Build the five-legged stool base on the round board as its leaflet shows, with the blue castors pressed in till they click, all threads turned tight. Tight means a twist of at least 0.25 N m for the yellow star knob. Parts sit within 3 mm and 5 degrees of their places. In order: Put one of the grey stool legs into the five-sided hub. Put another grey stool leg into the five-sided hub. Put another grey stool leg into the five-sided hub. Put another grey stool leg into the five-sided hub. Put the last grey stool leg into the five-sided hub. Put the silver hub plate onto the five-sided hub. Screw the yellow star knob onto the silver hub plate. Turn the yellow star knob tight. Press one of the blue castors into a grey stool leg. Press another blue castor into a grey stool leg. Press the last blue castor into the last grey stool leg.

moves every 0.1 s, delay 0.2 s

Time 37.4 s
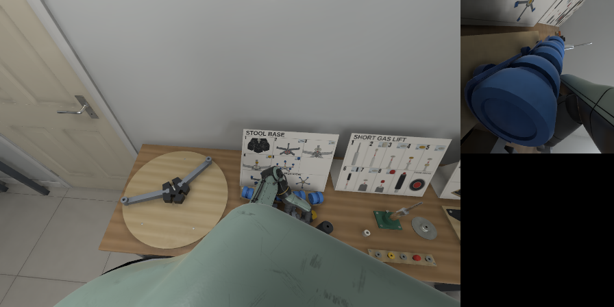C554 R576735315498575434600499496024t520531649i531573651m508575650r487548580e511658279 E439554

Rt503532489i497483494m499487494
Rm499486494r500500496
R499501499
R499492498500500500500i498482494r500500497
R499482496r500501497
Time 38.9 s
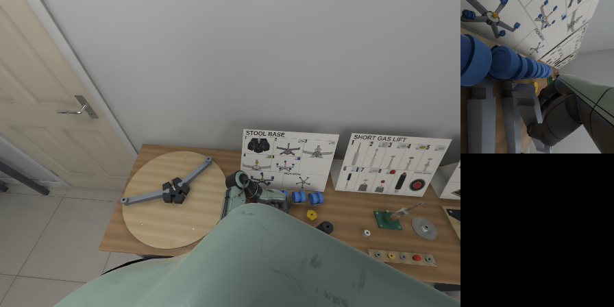C554 R548718320534575443587498550020t519534648i531573650m507573650r486552568e492669250 E439554

R461493509500478500500
R461493509500478501500
R462493510500478501500
R462493510499478500500
R462493510499478500500
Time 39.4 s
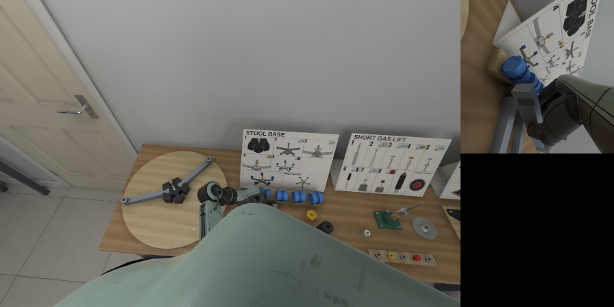C554 R528714326555575463558498581020t519534648i531573650m507573650r486552568e491670236 E439554

R463494511500478501500
R464494511500478501500
R464494511500478500500
R464495511500477500500
R464495512500477501500
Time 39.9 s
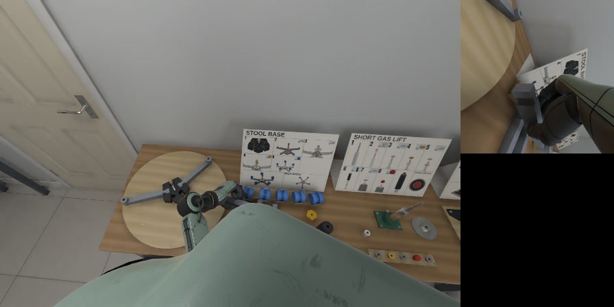C554 R508710333566574488520498598020t519534648i531573650m507573650r486552568e493670228 E439554

R465494513500477501500
R466495513500477501500
R466495513500478501500
R466496513500478500500
R467496514500477500500
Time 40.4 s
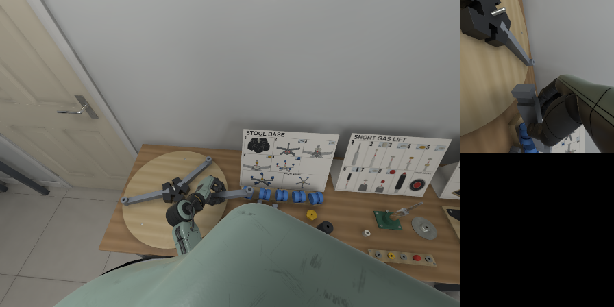C554 R489707342565574516477499597020t519534648i531573650m507573650r486552568e495669224 E439554

R468496515500477501500
R469496516500477501500
R470497517500477501500
R470498517500477501500
R470499517500477501500
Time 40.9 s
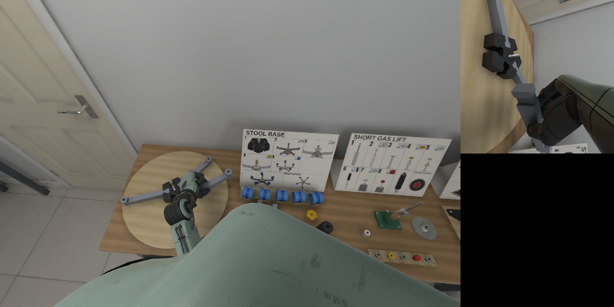C554 R471705351553574542438500579020t519534648i531573650m507573650r486552568e494670226 E439554

R472499518500477501500
R472499519500477501500
R473501519500478501500
R474502519500478501500
R474503519500477500500
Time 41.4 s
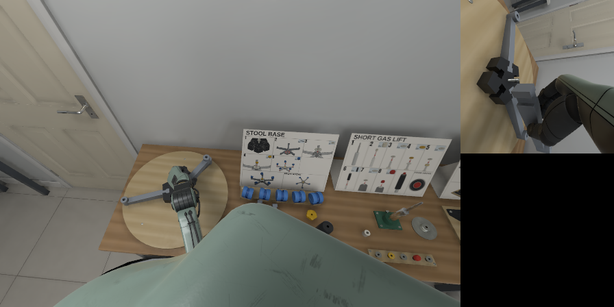C554 R455705361531575559411500546020t519534648i531573650m507573650r486552568e491670235 E439554

R474504519500477500500
R475505518500477501500
R476507517500477501500
R477508517500477501500
R477510516500477501500
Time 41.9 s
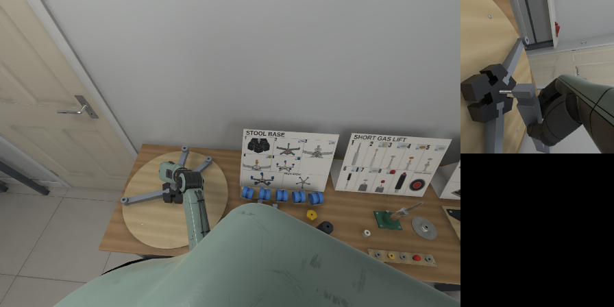C554 R440708371503574567400500505020t519534648i531573650m507573650r486552568e487669251 E439554

R477511515500478501500
R477512514499478500500
R479514512499479500500
R481515510500481500500
R487515506500486500500
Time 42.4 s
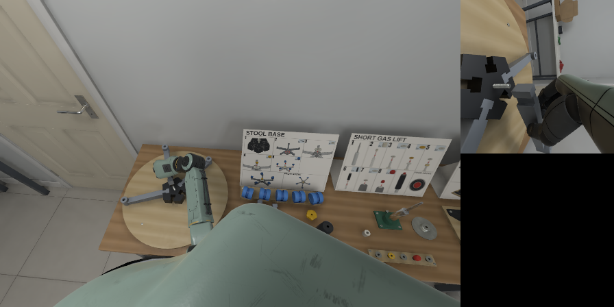C554 R426715379475574562407500463020t519534648i531573650m507573650r486552568e483662274 E439554

R493512503499491501500
R497507501
R499502500500499500500
hold
hold
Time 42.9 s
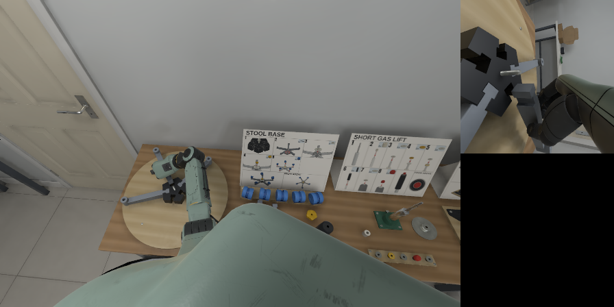C554 R422721380466574557414499450020t519534648i531573650m507573650r486552568e482657284 E439554

R501500499
R501501498500500501500
R501503498501499501500
R500504499
R500505499
R500508499
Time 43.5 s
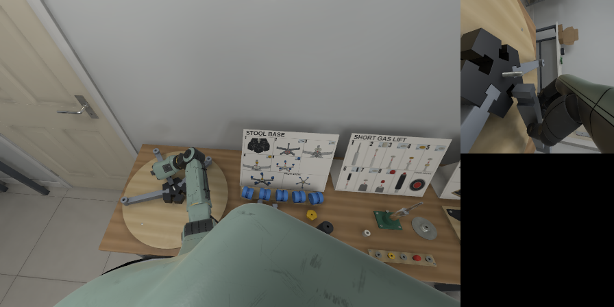C554 R422722380465574558414499449020t519534648i531573650m507573650r486552568e482658284 E439554

R500513500
R500516500
R501517499
R501515500
R500509500
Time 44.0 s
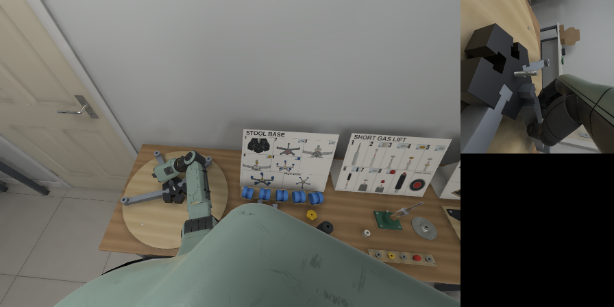C554 R422729380465574558414499449020t519534648i531573650m507573650r486552568e481656286 E439554

hold
hold
Rt502523493i498487495m500489495
R500500500t500508498i499495498m500496498
Rt500499500i500501500m500501500
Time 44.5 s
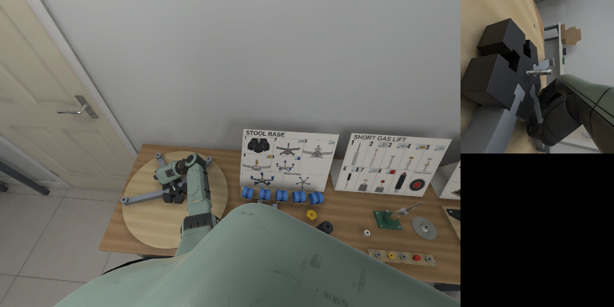C554 R422732380465574558414499449020t519534648i530572650m507573650r486552568e481656287 E439554

R500498500
R500493500i500501500m500501500
R500485500t500500499i500501500m500501500
R501474499t500498500i500503500m500503500
R503465498500501500500t500494500i500508500m500508500r500498503
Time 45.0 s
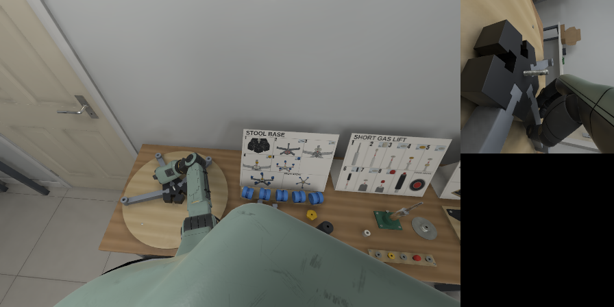C554 R422729380465574558414499449024t519531648i530575651m507575650r486552568e481656285 E439554

R510465494501503500500t500492500i500512499m500510500r501497507
R517469489501505501500t500490500i500512499m500512500r501497508
R524472485502507501500i500509500m501509500r500498508
R530474482502509501500
R529479482502508501500t500500501r500500503
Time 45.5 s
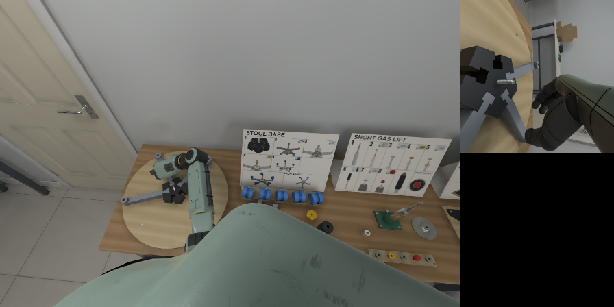C554 R429711375469572561411499455049t519521648i530589650m508589650r487548576e485663272 E439554

R521485487502506501500t500501500m500501500
R512491493r500500501
R504497498500501500500r500500501
R501500500
hold
